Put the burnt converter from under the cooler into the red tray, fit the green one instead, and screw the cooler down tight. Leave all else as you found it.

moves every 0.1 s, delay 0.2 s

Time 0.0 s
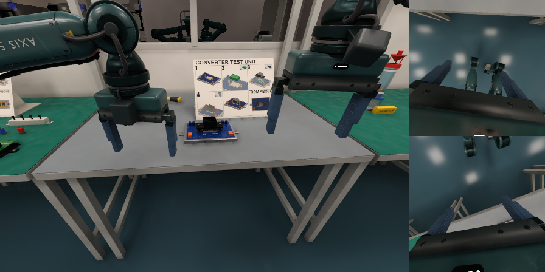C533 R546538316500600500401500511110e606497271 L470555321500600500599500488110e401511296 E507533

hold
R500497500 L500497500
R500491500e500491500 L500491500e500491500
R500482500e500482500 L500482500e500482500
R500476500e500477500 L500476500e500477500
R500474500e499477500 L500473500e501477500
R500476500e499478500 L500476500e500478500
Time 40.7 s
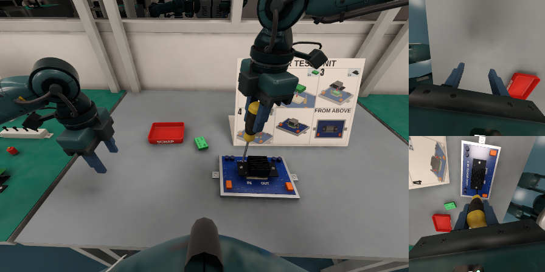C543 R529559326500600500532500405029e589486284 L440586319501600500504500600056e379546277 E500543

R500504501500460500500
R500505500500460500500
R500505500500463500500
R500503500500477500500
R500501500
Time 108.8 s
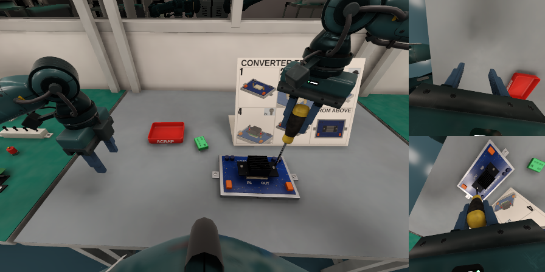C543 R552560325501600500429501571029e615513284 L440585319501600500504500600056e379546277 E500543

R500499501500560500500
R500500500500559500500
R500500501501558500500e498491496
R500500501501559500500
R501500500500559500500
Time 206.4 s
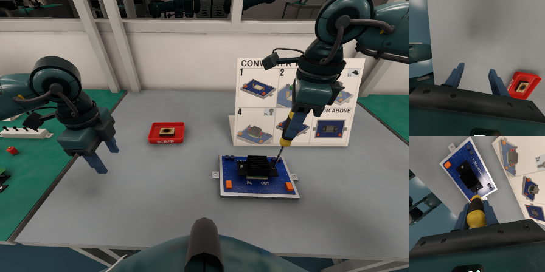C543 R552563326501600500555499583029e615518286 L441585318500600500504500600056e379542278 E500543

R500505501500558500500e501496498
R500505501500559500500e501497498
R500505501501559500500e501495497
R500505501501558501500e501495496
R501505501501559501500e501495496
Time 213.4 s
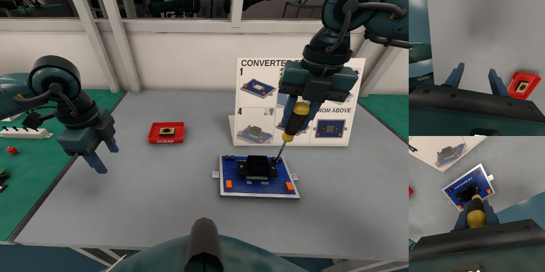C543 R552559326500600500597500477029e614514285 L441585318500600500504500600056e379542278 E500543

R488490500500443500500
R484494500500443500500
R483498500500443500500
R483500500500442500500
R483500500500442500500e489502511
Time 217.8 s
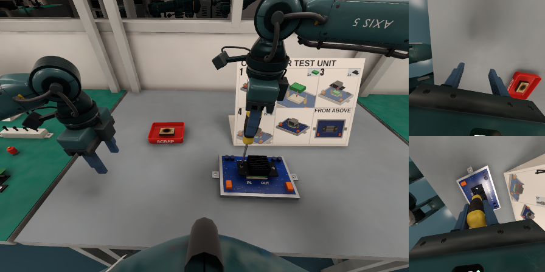C543 R528563327501600500531500595029e598512298 L441585318500600500504500600056e379543278 E500543

R500506501500558500500e499492497
R500506501500558501500e499491496
R501506501500558501500e499491495
R501506501500557500500e498490495
R500506501500557500500
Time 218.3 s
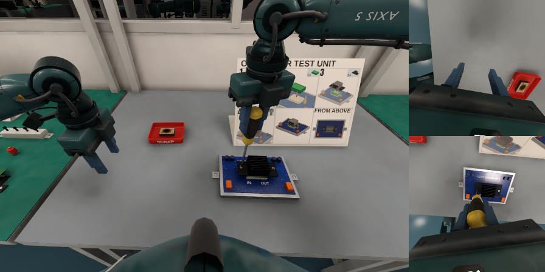C543 R528563327501600500598499519029e597506296 L441585318500600500504500600056e379543278 E500543

R500506501500558500500
R501506500500558500500
R501506500500558500500e497488494
R501506500500558500500e495486493
R500505500500553500500
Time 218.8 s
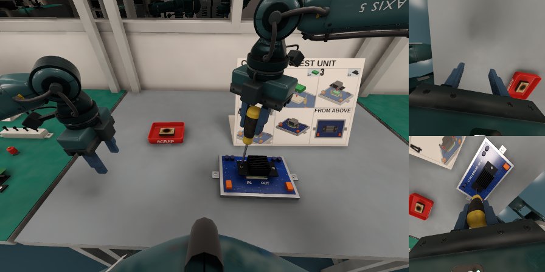C543 R529563327501600500556500417029e595499292 L441585318500600500504500600056e379542278 E500543

R500498500500534500500
R500492501
R500491501
R500495500
hold
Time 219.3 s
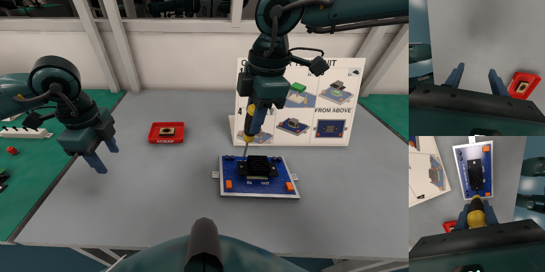C543 R529561327500600500508500400029e594495290 L441585318500600500504500600056e379542278 E500543

hold
R500500500500476500500
R500500500500451500500
R499500500500441501500
R499500500500441501500
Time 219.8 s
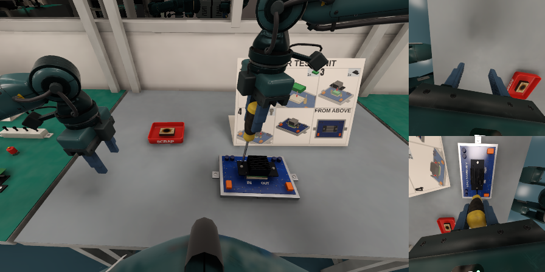C543 R529560327500600500532500405029e594495290 L441585318500600500504500600056e379542278 E500543

R499500500500441500500e503511506
R499500500500442500500
R499500500500441500500
R500501500500441501500
R499500500500440501500e503511504
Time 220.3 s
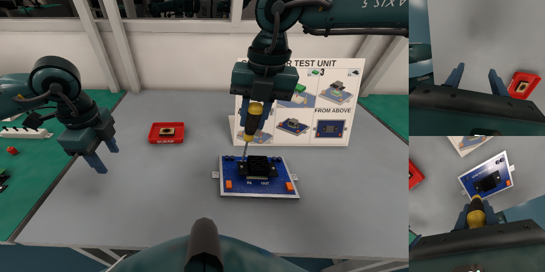C543 R528560327500600500599500484029e596503294 L441585318500600500504500600056e379542278 E500543

R499500499500441500500
R499500499500441500500
R500500499500441500500
R501500499500441501500e502509503
R500500499500441501500
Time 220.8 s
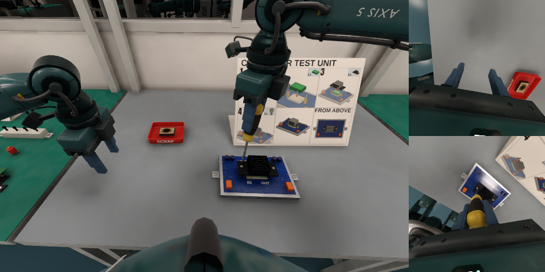C543 R528560327501600500558500582029e597509297 L441585318500600500504500600056e379542278 E500543

R500500499500440500500
R500500499500441500500
R500500499500441500500e500508503
R501500499500441500500
R501499500500441500500
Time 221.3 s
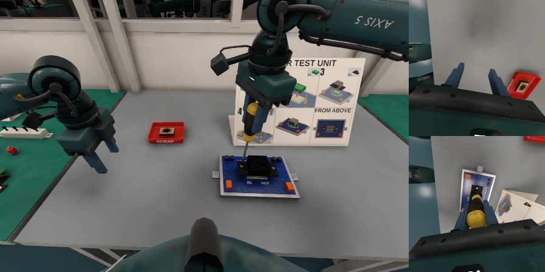C543 R528560326500600500454500589029e598515299 L441585318500600500504500600056e379542278 E500543

R501500500500441500500
R500500500500441500500e499507503
R500500500500444500500
R500500500500465500500
R500500500500487499500
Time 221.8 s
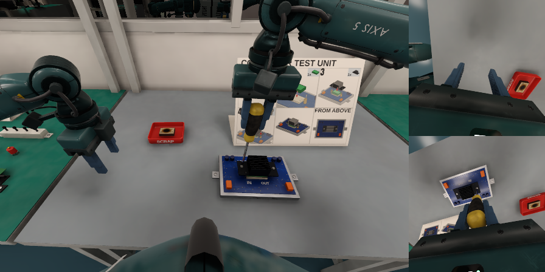C543 R528560326500600500400500500029e599520300 L441585318500600500504500600056e379543278 E500543

hold
R500500500500500500500
hold
hold
hold
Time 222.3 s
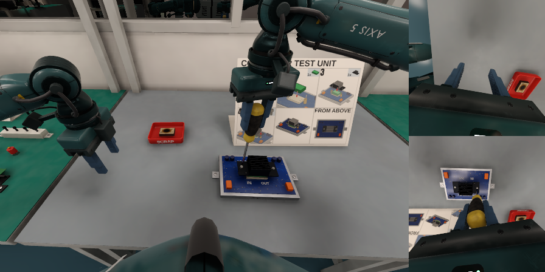C543 R529560326500600500402501479029e598521301 L441585318500600500504500600056e379542278 E500543

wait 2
R500505499
R499510499
R499510500500507500500
R499507500500517500500
R499506500499534500500e502496498
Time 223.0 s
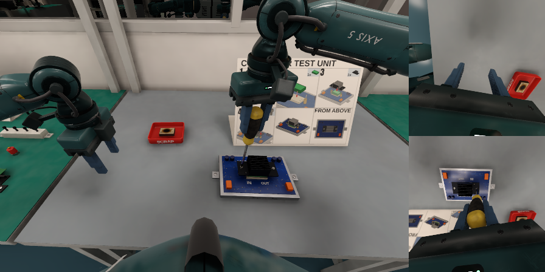C543 R528563326500600501402501480029e599522301 L441585318500600500504500600056e379542278 E500543

R500506500499549500500e501495498
R500506500499557501500e501493497
R499506500500559500500
R499506500500558500500
R499506500499559500500
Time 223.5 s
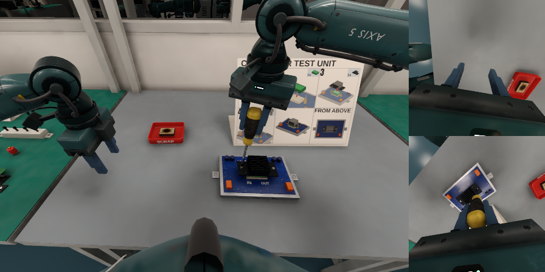C543 R528563326501600501422500563029e598518300 L441585318500600500504500600056e379543278 E500543

R500506501499558501500
R500506500499558501500e500492497
R500506500500558501500
R499506500500558500500
R499506501499558500500
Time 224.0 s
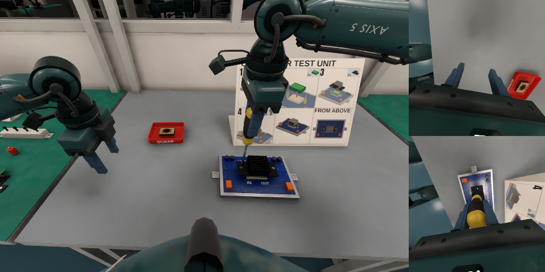C543 R528563326501600501508499600029e598515299 L441585318500600500504500600056e379543278 E500543

R500506501499558501500e499492497
R500506501500558501500e501491495
R500506500500559501500e500491495
R500506501500559501500e499492496
R500506501500559501500e499491496
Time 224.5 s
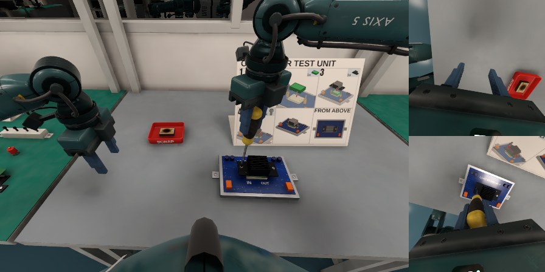C543 R528563327501600501595499532029e597508297 L441585318500600500504500600056e379542278 E500543

R500506501500558501500e499491496
R500506500500558501500e499491496
R500506500500559501500e498491495
R500506500500559501500e498490495
R500506500500558501500e497490495
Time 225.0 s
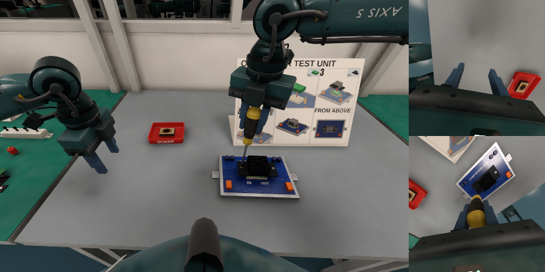C543 R529563327501600500580499440029e596504295 L441585319500600500504500600056e379543278 E500543

R500505500500555501500e496489495
R500499500500535501500
R500492501500509501500
R499491501500478501500
R499494500500454500500
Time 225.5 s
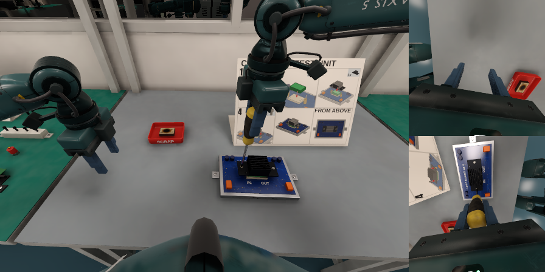C543 R529563327501600500509500400029e595498291 L441585318500600500504500600056e379542278 E500543

R500499501500443500500
R500500501500441500500
R499500500500441500500e502510505
R499500500500441500500
R499500500500441500500
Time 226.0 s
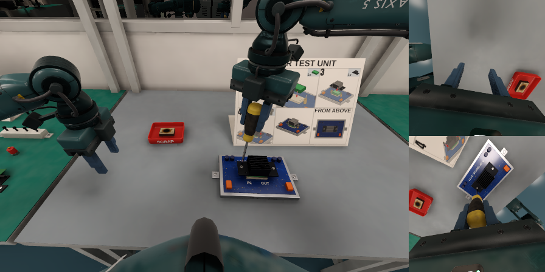C543 R528560327500600500589500454029e597504294 L441585318500600500504500600056e379542278 E500543

R499500499500441501500
R499500499500441501500
R500500499500441500500e501509504
R500500499500440500500
R500500499500441500500
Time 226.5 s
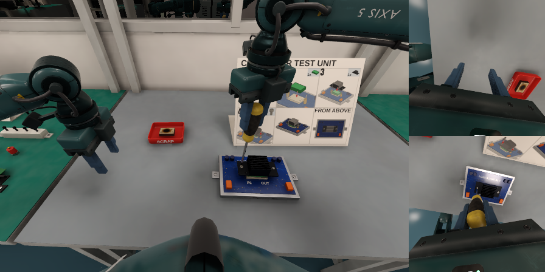C543 R528560327500600500587500549029e598509297 L441585318500600500504500600056e379542278 E500543

R500501499500441500500
R500500499500441500500e501509503
R500500499500440500500
R500500499499440500500
R500500500499441500500e500508503
